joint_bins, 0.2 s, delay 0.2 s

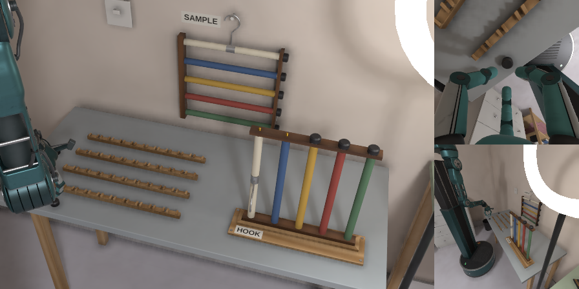R joints -78 -8 87 -19 -43 -150, 160 290 785, 1 0 -100, -54 -84 0, 36, tips 0 -26 152, 22 13 153, -23 13 152. Torso joints 806. Base. Camera -47 -744 1759, 47 61 -64, 80 -59 2

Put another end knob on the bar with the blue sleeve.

128 128 128 128 128 128 62 128 128 128 128 128 128 128 128 128 128 129 128 128
